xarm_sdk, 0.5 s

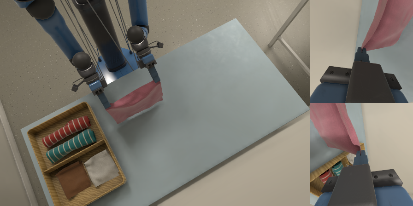R 517 -178 297, 81 0 -59, 59 0 81, 2. L 519 81 299, 81 0 -59, -59 0 -81, 2. Base. Camera 932 -107 1318, -29 12 -95, 49 87 -4
right.set_servo_cartesian([516.7, -177.6, 297.5, 126.0, 0.2, 89.8])
right.set_gripper_position(16)
left.set_servo_cartesian([519.3, 80.7, 299.2, -126.0, 0.0, -90.1])
left.set_gripper_position(16)
base.move(0.0, 0.0, 0.0)

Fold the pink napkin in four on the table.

right.set_servo_cartesian([523.2, -180.2, 268.0, 125.9, 0.2, 89.9])
right.set_gripper_position(0)
left.set_servo_cartesian([525.7, 84.3, 269.4, -125.9, 0.0, -90.1])
left.set_gripper_position(12)
base.move(-0.1, 0.0, 0.0)
